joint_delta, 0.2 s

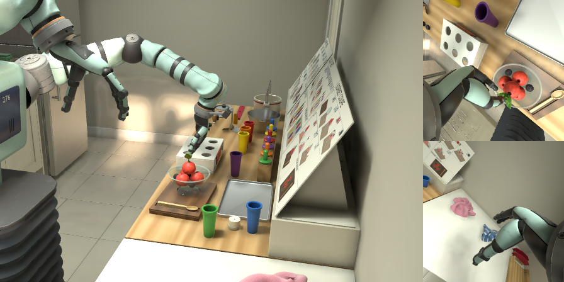R joints 112 85 -67 99 -120 107 -173, 480 -290 463, 0 0 -100, 100 0 0, 81, tips 13 -10 103, 18 89 104, 3 90 105. L joints 98 64 -110 69 154 -102 128, 506 333 145, -33 -61 -72, 6 -78 63, 8, tips 13 -24 104, 13 -53 105, 5 -37 63. Torso joints 284. Base. Camera 795 -970 697, -16 92 -36, 98 18 3

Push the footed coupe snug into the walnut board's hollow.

L498500500511494510504497t500497500i500503499m500500499 B500500500
